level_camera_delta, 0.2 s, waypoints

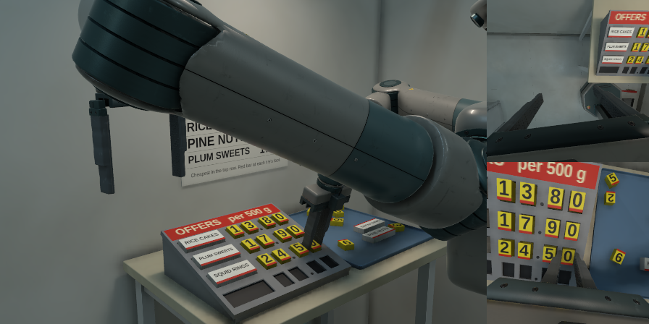R 168 441 1119, -20 95 25, 78 0 62, 30. L -163 174 739, 0 100 0, 68 0 73, 128. Base. Camera 510, 0 20 98, 100 2 0

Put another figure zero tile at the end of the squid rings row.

R500501500499500499502 L500500501500500500500 B500500500
